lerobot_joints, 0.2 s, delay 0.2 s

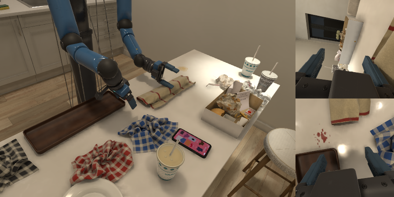R joints 7 18 83 26 -103 -91, 541 -178 989, 1 42 -91, 100 -1 0, 94. L joints -25 -1 81 -96 -33 11, 603 102 1021, 99 13 -10, -10 -2 -99, 93. Torso joints 838. Base. Camera 1043 -649 1560, -49 61 -63, 73 67 9
{"right_j1.pos": 7.0, "right_j2.pos": 17.7, "right_j3.pos": 83.2, "right_j4.pos": 25.5, "right_j5.pos": -102.5, "right_j6.pos": -91.3, "right_grip.pos": 100, "left_j1.pos": -25.1, "left_j2.pos": -1.1, "left_j3.pos": 80.5, "left_j4.pos": -95.9, "left_j5.pos": -32.6, "left_j6.pos": 11.2, "left_grip.pos": 99, "t1.pos": 837.6, "forward.pos": 0.0, "left.pos": 0.0, "turn_left.pos": 0.0}

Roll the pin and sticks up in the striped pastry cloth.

{"right_j1.pos": 6.9, "right_j2.pos": 17.8, "right_j3.pos": 83.0, "right_j4.pos": 25.5, "right_j5.pos": -102.5, "right_j6.pos": -91.3, "right_grip.pos": 100, "left_j1.pos": -24.4, "left_j2.pos": 0.0, "left_j3.pos": 78.9, "left_j4.pos": -96.5, "left_j5.pos": -31.9, "left_j6.pos": 11.8, "left_grip.pos": 100, "t1.pos": 837.4, "forward.pos": 0.0, "left.pos": 0.2, "turn_left.pos": 0.0}
